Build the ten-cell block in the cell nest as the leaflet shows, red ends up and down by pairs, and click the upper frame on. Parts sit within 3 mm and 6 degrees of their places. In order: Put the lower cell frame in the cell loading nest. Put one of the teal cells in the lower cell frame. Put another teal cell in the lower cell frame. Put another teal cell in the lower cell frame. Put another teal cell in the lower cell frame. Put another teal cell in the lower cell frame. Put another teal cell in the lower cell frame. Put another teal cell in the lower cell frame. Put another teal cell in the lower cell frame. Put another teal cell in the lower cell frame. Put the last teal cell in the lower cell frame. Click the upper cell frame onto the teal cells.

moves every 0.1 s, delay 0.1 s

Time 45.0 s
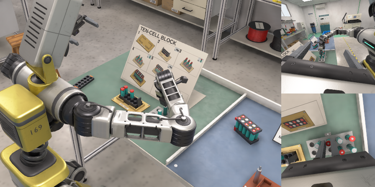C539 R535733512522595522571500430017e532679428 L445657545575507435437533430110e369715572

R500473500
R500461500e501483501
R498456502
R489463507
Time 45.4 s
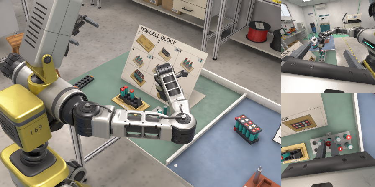C539 R535722512522595522571500430017e533675428 L445657545575507435437533430110e369715572

R478475514
R468487521
R460497525
R457501527
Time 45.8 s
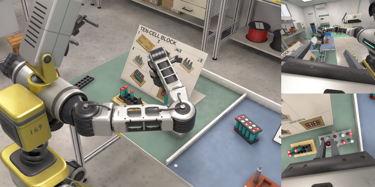C539 R524710519522595522571500430017e533670441 L445657545575507435437533430110e369715572

R456501528e494495541
R455501528e491493542
R456501527
R461501525
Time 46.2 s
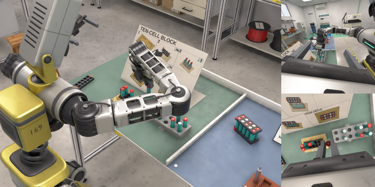C539 R505711531522595522571500430017e529668460 L445657545575507435437533430110e369715572

R466501522
R474501517
R480501512
R485504510
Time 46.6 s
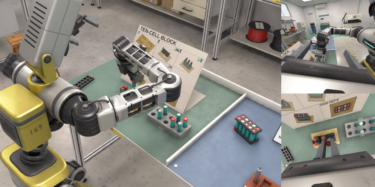C539 R491711540522595522571500430017e523668472 L445657545575507435437533430110e369715572

R487506508
R492505504
hold
R500500500
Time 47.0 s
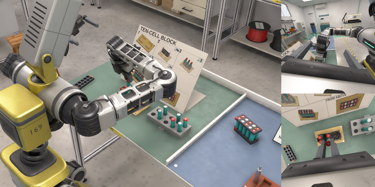C539 R487713543522595522571500430017e521668476 L445657545575507435437533430110e369715572

hold
R500501500
R501510500
R501520500
R501525501
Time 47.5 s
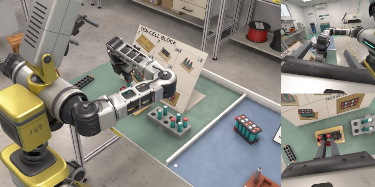C539 R487715543522595522571500430017e521669476 L445657545575507435437533430110e369715572

R500524500
R500521500
R500517500
R500516500
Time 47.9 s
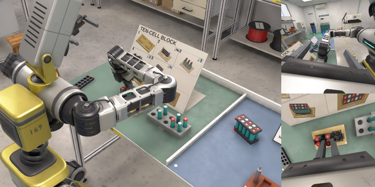C539 R487725543522595522571500430017e521675475 L445657545575507435437533430110e369715572

R500515500500500500510
R500509500
hold
hold
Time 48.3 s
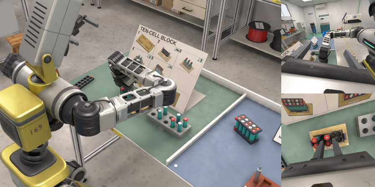C539 R487731543522595522571500430027e521678475 L445657545575507435437533430110e369715572

hold
R500500500
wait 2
R501490499
R503481497
R510484491
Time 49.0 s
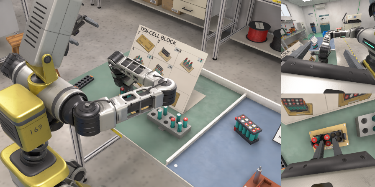C539 R487728543522595522571500430027e522676475 L445657545575507435437533430110e369715572

R518492484
R528497476
R533500470
R535501467
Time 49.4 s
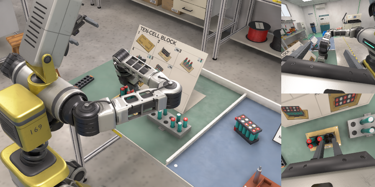C539 R497725534522595523571500430027e528675461 L445657545575507435437533430110e369715572

R536501467499500500500e513497454
R536502468
R536502468
R536501467
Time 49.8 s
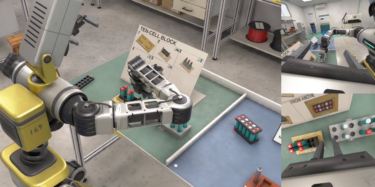C539 R512726520522595522571500430027e533675441 L445657545575507435437533430110e369715572

R536501467
R536501468
R535501469499500500503
R528501474
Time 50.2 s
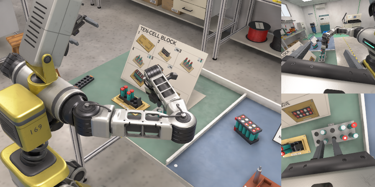C539 R526726507522595522571500430027e532675425 L445657545575507435437533430110e369715572

R520501481
R511500491
R504500497500500500500
hold
